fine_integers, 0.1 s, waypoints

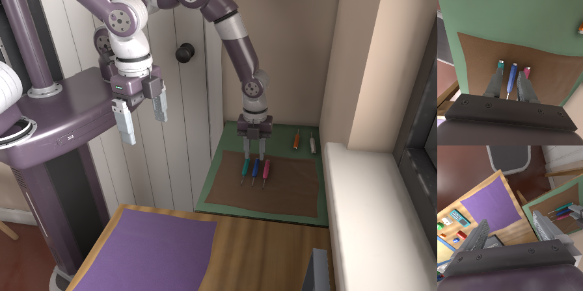R 352 -47 1021, 0 0 -100, 0 100 0, 94. L 473 254 801, 2 0 -100, 96 29 2, 33. Base. Camera 803 -486 1371, -44 71 -55, 86 50 -3
35208,-4660,102144,3,-31401,11,9400,47330,25445,80102,18608,25108,167,3298,0,0,0

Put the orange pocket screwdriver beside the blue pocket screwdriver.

35219,-4596,102150,2,-31406,18,9400,53086,37277,81907,18978,24340,859,3294,21,59,-5
